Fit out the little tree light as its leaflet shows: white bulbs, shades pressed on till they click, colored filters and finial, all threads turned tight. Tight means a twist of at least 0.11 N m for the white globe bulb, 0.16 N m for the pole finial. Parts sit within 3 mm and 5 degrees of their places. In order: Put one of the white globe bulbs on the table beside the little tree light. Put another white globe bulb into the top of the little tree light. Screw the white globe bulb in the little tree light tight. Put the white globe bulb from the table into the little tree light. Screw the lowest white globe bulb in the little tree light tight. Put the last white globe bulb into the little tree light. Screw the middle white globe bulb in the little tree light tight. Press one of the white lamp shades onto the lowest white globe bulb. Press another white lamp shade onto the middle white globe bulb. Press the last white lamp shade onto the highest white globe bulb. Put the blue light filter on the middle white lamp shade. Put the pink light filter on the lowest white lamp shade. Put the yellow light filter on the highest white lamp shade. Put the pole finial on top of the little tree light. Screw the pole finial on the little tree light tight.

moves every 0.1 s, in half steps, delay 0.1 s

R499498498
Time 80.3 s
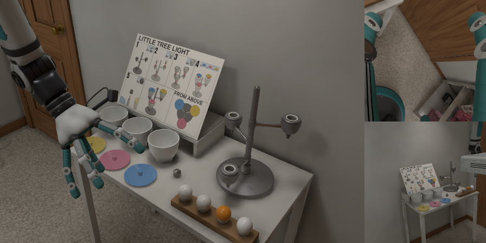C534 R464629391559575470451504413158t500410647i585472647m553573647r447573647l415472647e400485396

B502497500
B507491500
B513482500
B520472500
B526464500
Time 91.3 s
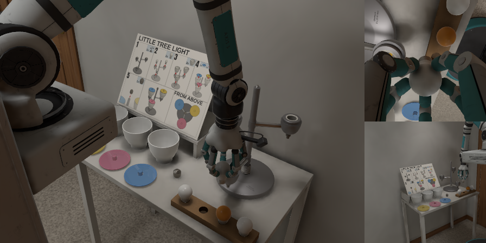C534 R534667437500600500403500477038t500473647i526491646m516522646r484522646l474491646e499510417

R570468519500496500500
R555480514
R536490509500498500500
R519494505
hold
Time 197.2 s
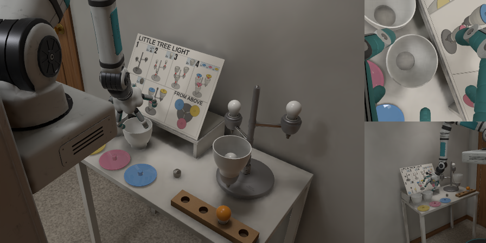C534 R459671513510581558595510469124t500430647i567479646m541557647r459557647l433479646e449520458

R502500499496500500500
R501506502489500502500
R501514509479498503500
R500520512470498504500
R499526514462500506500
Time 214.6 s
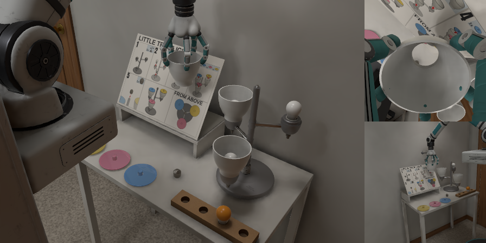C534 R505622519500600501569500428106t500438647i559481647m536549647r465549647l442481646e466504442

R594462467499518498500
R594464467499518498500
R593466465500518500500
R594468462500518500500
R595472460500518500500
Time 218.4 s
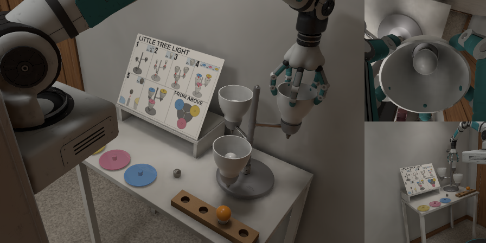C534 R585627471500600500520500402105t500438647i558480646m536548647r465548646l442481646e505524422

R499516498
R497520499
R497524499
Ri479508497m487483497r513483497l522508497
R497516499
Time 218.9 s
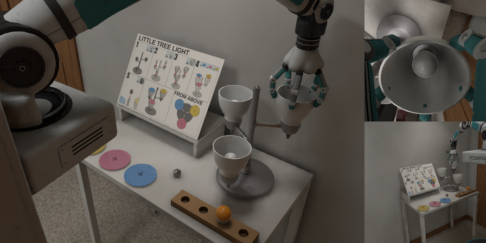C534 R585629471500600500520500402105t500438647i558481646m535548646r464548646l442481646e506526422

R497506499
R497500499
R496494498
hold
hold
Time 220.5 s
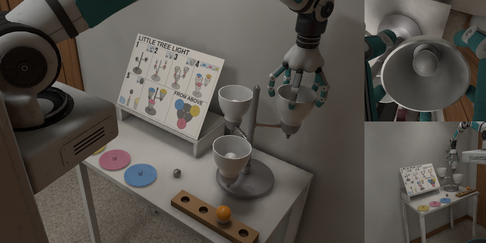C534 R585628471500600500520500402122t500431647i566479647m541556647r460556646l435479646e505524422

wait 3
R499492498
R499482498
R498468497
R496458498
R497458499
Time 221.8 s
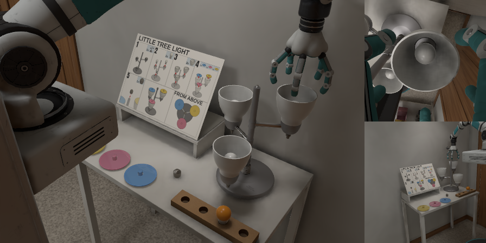C534 R585617471500600500520500402123t500431647i566478647m541557647r459556646l434479647e503520421

R490494494502500496500t500506500i497501500m498498500r503496500l504501500
R477490488505500492500t500509500i493502500m496495500r505493500l507502500
R459486482508500486500t500512500i490503500m494492500r507491500l510503500
R444486477510498482500i489504500m493491500r507491500l511504500
R434488475514496480500t500505500i489504500m493490500r507491500l511504500
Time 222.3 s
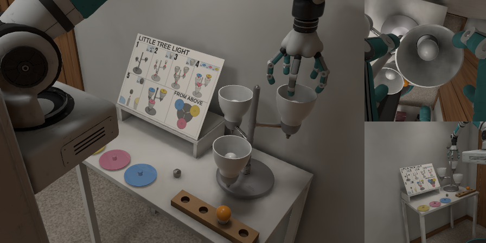C534 R581616469506600503520502402110t500439647i561480646m538553647r463551646l440480646e498510418

R426494474514496477500t500503500i489504500m493490500r507490500l511504500
R421500473516496476500t500504500i489504500m493490500r507490500l511504500
R412508473518496475500t500506500i489504500m493490500r507490500l511504500
R405518473519494473500t500509500i489503500m493490500r507491500l511504500
R400528476519492473500t500510500i488503500m493490500r507491500l511503500
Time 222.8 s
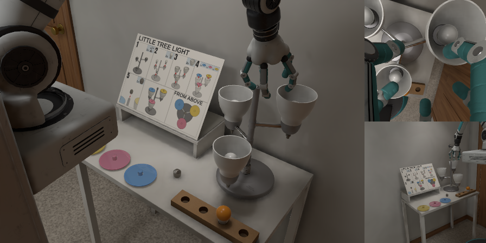C534 R561615463528594519525512404082t500446647i545486647m528539647r473537646l455486647e479489409

R400534481518490475500t500511500i488503500m493490500r507491500l511503500
R403540486515490482500t500511500i489504500m493490500r506491500l512503500
R405544489510488489500t500512500i489504500m493490500r506491500l512504500
R406548491504486495500t500512500i495502500m496495500r502496500l505502500
R409550492500486500500t500512500i495502500m496495500r503496500l505502500
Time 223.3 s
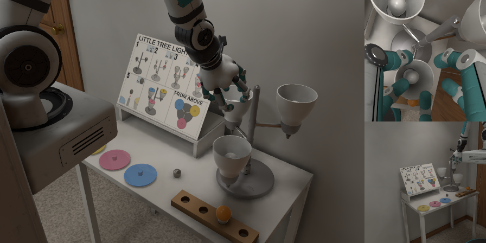C534 R534625459543583535537519409049t500463647i529491647m518525647r482525646l471490647e469483407

R412552497496486505500t500502499i496501499m497497499r502497499l504501499
R413556498493484509500t500505497i488504496m493490496r507491496l512504496
R416558499492484510500t500503500i498501500m499499500r501499500l501500500
R418560500490482511500t500504499i497501498m498497498r502498499l503501498
R418562503490480511500t500507498i493502496m495494496r504495497l507502496
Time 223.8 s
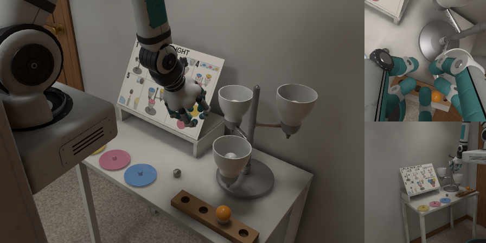C534 R509640459535586537549517414029t500473645i519494645m512516645r488517644l481494645e470488417

R420564506492480507500t500500501i503499501m502503501r499502501l497499501
R422566507499480503500t500500501i501500501m501501501r499500501l499500501
R425568507504480500500t500503499i496501499m498497499r503496499l504501499
R426570509508478498500t500500501i504499502m503503502r498503502l496499502
R427570511510478497500t500499501
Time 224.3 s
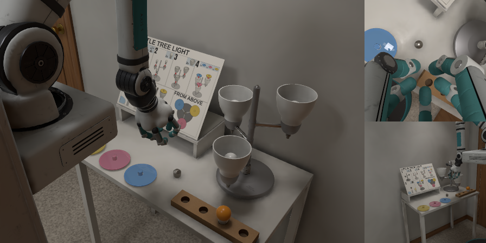C534 R487659461524589538564515424027t500476646i519494645m512516645r488517645l481494645e471502436

R431572513511478496500
R435574516510478497500i503499501m502503501r498502501
R444568515506480499500
R456556512504484500500
R470538509503490501500
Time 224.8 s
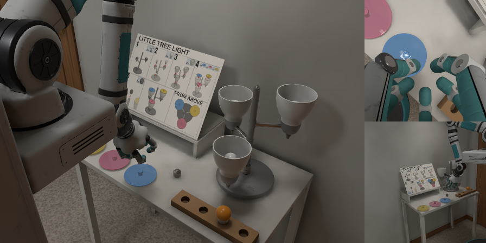C534 R468679466518585549578518440033t500476647i523493647m515520647r486519647l477493647e465527457

R481522504500494500500
R491510501500496500500
hold
hold
hold
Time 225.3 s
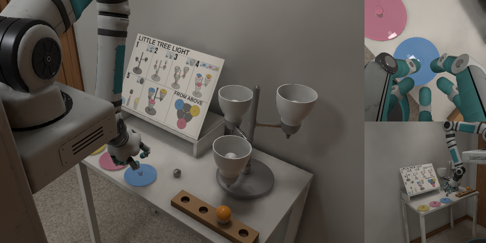C534 R463686468516585551581518445033t500476647i523493647m515520647r486519647l477493647e461534461

hold
hold
R503498498
hold
hold
hold
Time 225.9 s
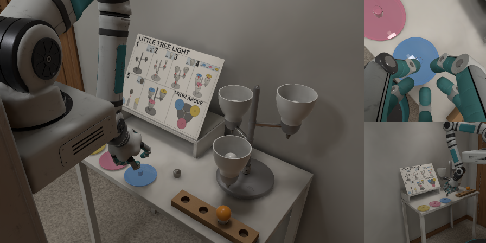C534 R464686468516585551581518445033t500476647i523493647m515520647r486519647l477493647e462534461

R500502500497500502500
R502506503490500503500
R504514507482500506500
R504522511476500507500
R506528518468500510500
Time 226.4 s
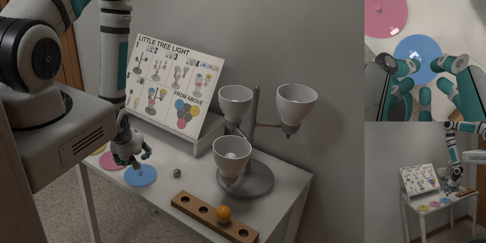C534 R464688469513589544581516444033t500476647i523493647m515520647r486519647l477493647e462533460

R505534520462500511500
R507534519462500511500
R506534518462500511500
R505536513468500510500
R503536510476500507500
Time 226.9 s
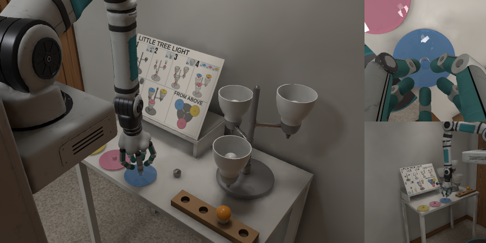C534 R465699474503599510580504440033t500476647i523493647m515520647r486519647l477493647e461534461

R503532505486502504500
R501528502494500501500
R500520500498500501500
R501510497
R501504497500500500500
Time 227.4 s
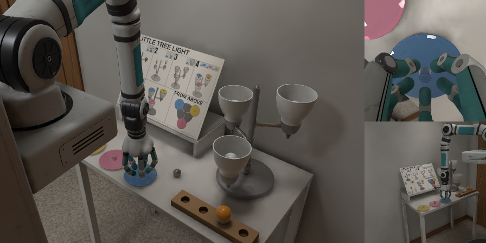C534 R466707476500600500580500440033t500476647i523493647m515520647r486519647l477493647e462543463

hold
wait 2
Rt500504500i497501500m498497500r502497500l504501500
R501500497t500505500i495501500m497496500r503496500l505501500
Rt500505500m497496500r503496500l505502500
R501500497t500505500i495501500m496495500r503496500l505502500
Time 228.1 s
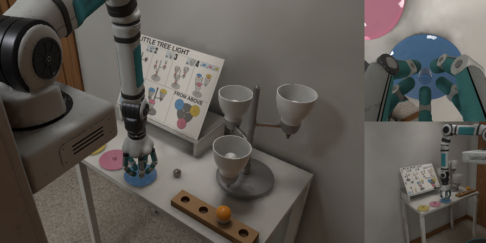C534 R466707476500600500580500440030t500477647i523493647m514519647r486519647l478493647e462544463

Rt500505500i495502500m497495500r503496500l505502500
R499502498t500505500i495502500m496495500r503496500l505502500
Rt500505500i495502500m496495500r504495500l506502500
Rt500506500i494502500m499499500r504495500l506502500
R502492499t500502499i497501499m497497498r502498499l503501499
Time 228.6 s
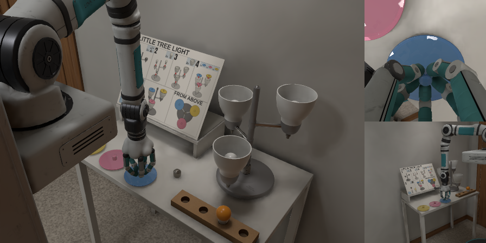C534 R466708475500600500580500439016t500485647i516495647m510513648r490513647l485495647e462544463

R503482498t500505497i493502496m494492495r505494495l507502495
R509462495500502500500t500508494i488504492m491488491r507489491l512503491
R515442494500504500500t500509494i487504491m491487491r508489491l513504491
R525422495500508500500
R534408494500510500500i489504493m492489492r508491493l512505493
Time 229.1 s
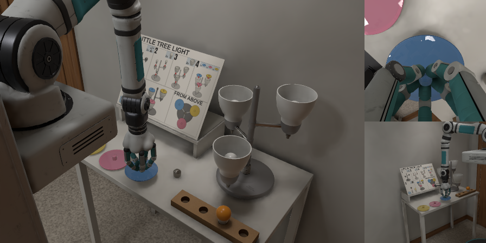C534 R467700475500600500579500438013t500486647i514495647m509512647r491511646l487495646e463537461

R540404493500510500500
R545404494500512500500
R549404496500514500500
R553404499498514501500
R555406502498512501500
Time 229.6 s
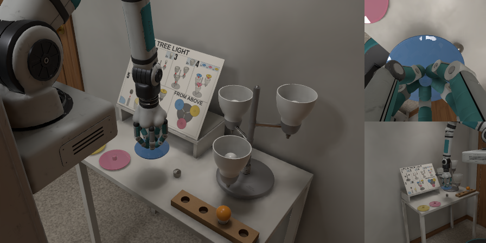C534 R477677474500600501572500431013t500486646i514495646m509512647r491511646l487496646e467513448

R559410505500512500500
R563414509500514500500
R568418513500514500500
R573422517499512498500
R577428524499512498500
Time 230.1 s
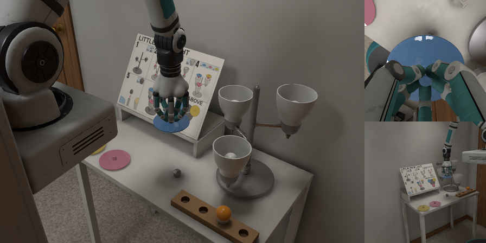C534 R495650476500600501562501421013t500486646i514495646m509512647r491511646l487496646e469498433

R578434530500512500500
R581442533498510501500
R585452540500510500500
R584462547500508500500
R582474556500506500500
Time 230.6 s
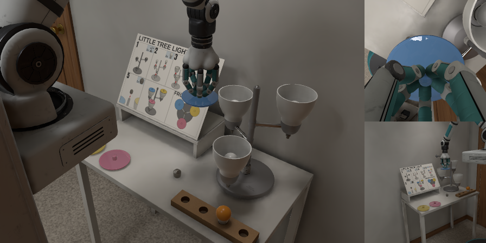C534 R518633485500600500553500415013t500486646i514495646m509512647r491511646l487496646e474497429

R578486561
R565500559501502497500
R552506553501502497500
R534508538
R519506524
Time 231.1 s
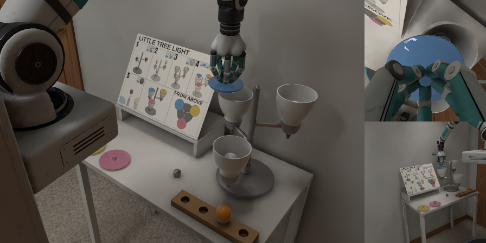C534 R538630501500600499550500413013t500486646i514495646m509512647r491511646l487496646e483511436

R506502510
hold
hold
R501498497
R502498496
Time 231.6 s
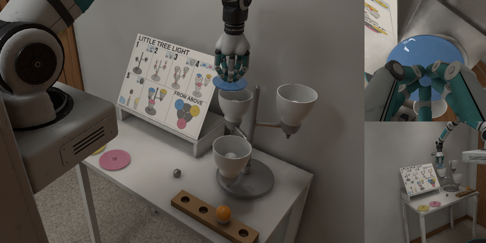C534 R540631505500600500550500413013t500486646i514495646m509512647r491511646l487496646e484515438

R513502490505502497500
R522508482510504494500
R523514479509506492500
R519520484508506493500
R511520491
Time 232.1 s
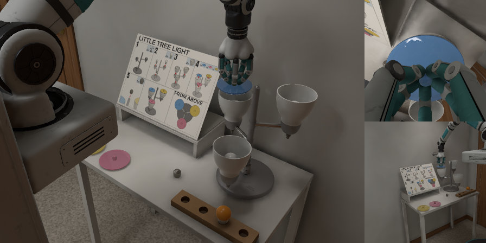C534 R544633503504600504548502412013t500486646i514495646m509512647r491511646l487496646e486513436

R501516495
R497512495
R494508494
R498506497496500505500
R502506499492500507500
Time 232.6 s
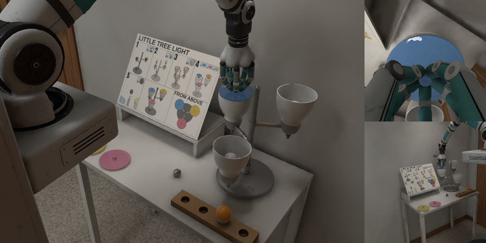C534 R545638501506600506547503412013t500486646i514495646m509512647r491511646l487496646e487514436

R503508501492500507500
R503506501492500507500
hold
hold
hold
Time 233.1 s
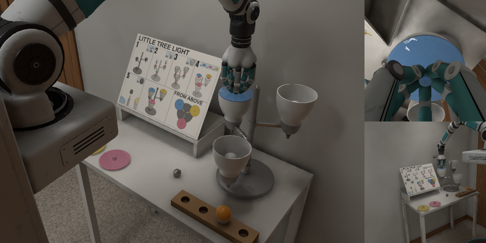C534 R546640501500600500546500411012t500486646i514495646m509512647r491511646l487496646e489520438

Rt500504498i494502497m496494497r504495497l506502497
R499498498t500501500i499500500m500499500r500499500l501500500
Rt500499500i501500500m500501500r500501500l499500500
Rm500501500r500501500
Rt500499499i501500499m500501499r500501499l499500499
Rt500499499m501501499r499501499
Rt500495499i505498499m503504499r497504499l495498499
Rt500492500i508497500m506508499r495507500l492497500
Rm504506500
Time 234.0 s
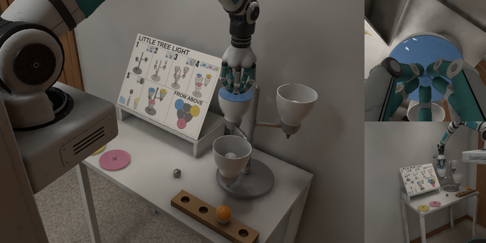C534 R546640501500600500546500411018t500483646i516495646m510514646r490514646l484495646e489520438

Rt500495501i505499501r497504501
Rm501501501
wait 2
R501496497
R501492497
R499486498
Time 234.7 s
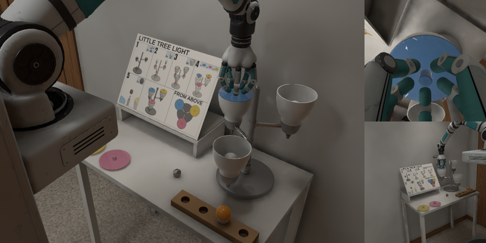C534 R546640501500600500546500411033t500476647i523493647m515520647r485520647l477492646e489520438

R491476496503498498500
R481464495506498494500
R464454491512496488500
R442452488520492483500
R424462485525490480500
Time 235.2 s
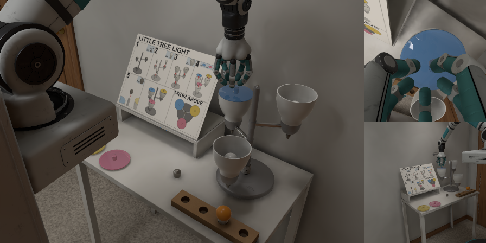C534 R540631501507599507549503413033t500476647i523493647m515520647r485520647l477492646e484510435

R410480482529488478500
R404500483531488477500
R401520482532486479500
R403534481528486481500
R407544481525486483500
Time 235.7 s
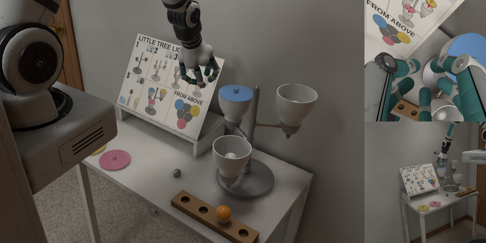C534 R515630497524590536561515422033t500476647i523493647m515520647r485520647l477492646e467492426

R409550484521484488500
R411554488515484494500
R416558488509484499500
R419560485504484500500
R421562484501482502500
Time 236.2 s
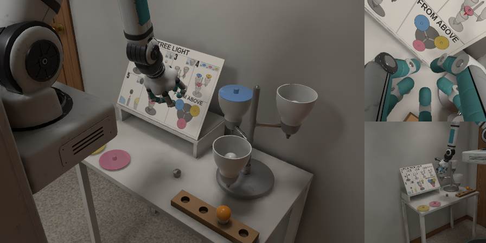C534 R490645495525582552573519434033t500476647i523493647m515520647r485520647l477492646e462496434

R421564484498482501500
R422564486498482501500
R422564486501482502500
R422564486501482502500
R422566486498482501500
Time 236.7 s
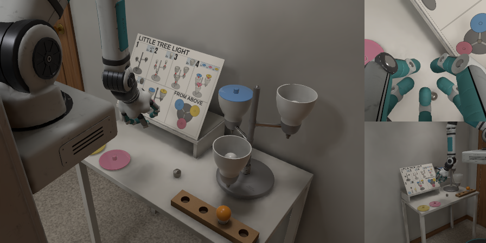C534 R468664492516582555583519447033t500476647i523493647m515520647r485520647l477492646e457509449

R422564486498480501500
R422562486498478501500
R426556486500480500500
R436548487500482500500
R450534490499486503500
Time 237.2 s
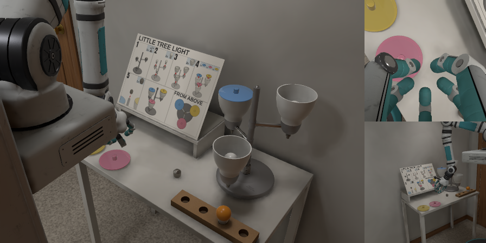C534 R446681489505583555591518463033t500476647i523493647m515520647r485520647l477492646e445526461

R467522492499490503500
R483510494
R493502497
hold
hold
R500502500496500500500
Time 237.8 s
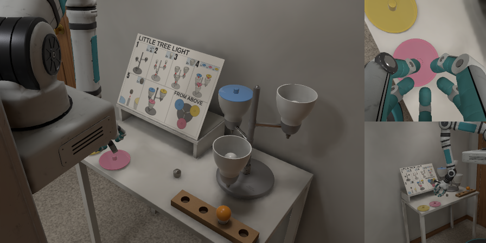C534 R439686488501583555593519469033t500476647i523493647m515520647r485520647l477492646e439532464

R500506504490500499500
R501514509481500500500
R501522513473500502500
R501526518466500502500
R501530518461500500500
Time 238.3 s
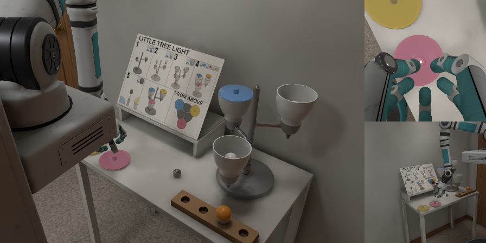C534 R439689490501589546593516467033t500476647i523493647m515520647r485520647l477492646e439531464

R500534519458500500500
R501534521461500500500
R502536515466500502500
R502536511473500502500
R500532504484500500500
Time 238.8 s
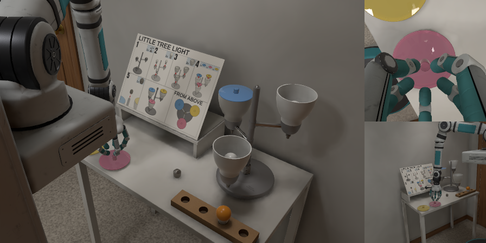C534 R439700495500600509593503463033t500476647i523493647m515520647r485520647l477492646e439538466

R501528502493500500500
R499520498
R501512497
R502504499500500500500
hold
